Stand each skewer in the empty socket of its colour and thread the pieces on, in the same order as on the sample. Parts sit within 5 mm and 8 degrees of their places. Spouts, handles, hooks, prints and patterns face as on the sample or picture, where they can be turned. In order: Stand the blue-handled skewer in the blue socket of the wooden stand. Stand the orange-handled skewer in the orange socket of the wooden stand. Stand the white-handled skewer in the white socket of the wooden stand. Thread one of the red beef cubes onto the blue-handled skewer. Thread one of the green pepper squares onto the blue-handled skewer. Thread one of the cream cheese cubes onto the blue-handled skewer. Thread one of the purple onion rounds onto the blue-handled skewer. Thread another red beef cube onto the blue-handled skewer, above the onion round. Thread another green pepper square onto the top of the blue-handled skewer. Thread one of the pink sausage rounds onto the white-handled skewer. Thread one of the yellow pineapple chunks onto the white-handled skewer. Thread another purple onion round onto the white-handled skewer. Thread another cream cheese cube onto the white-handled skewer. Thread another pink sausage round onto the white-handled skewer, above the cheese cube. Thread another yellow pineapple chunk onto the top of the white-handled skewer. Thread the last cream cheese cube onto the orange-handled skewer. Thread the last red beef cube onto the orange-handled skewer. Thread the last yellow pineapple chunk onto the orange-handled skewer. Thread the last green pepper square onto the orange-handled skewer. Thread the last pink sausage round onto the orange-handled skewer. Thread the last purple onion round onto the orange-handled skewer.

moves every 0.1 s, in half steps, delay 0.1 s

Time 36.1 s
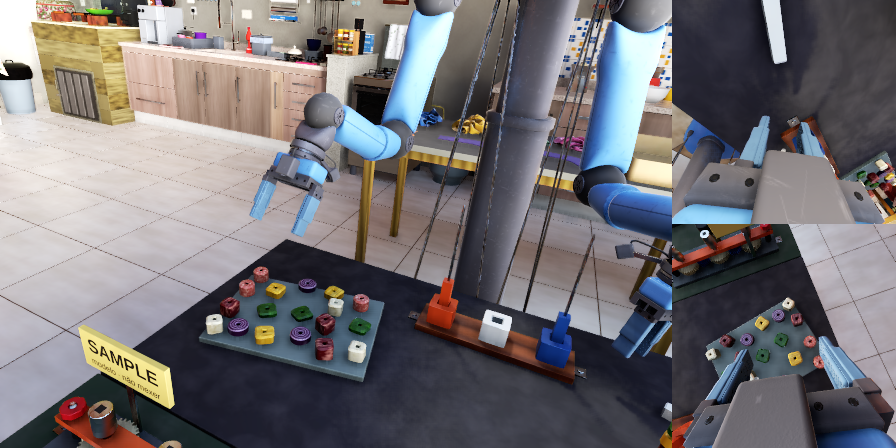C526 R477589429467582453419500558094e541567518 L631617386475597498413477457040e648573469

L557502424528474494500
L555502426528476494500
L555502426525476493500
L547502440521480493500
L533502457515486494500
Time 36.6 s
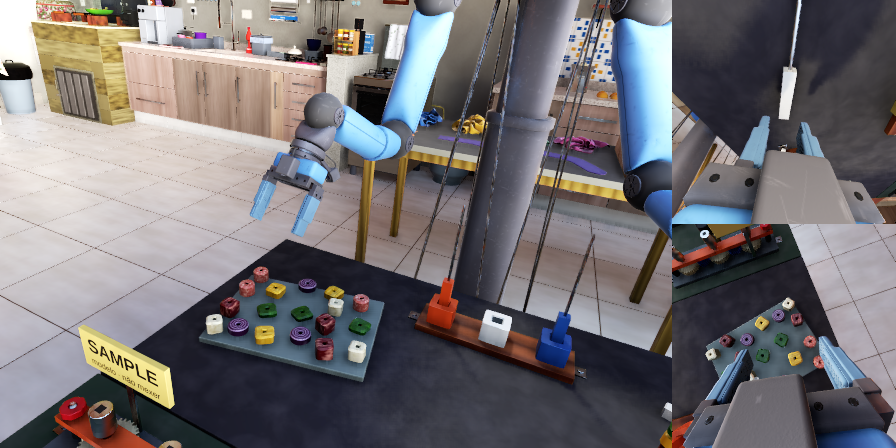C526 R477589429467582453419500558094e541567518 L646618365478596518425495434040e652561437

L519500477508492497500
L507500493
hold
L500500500500500498500
hold
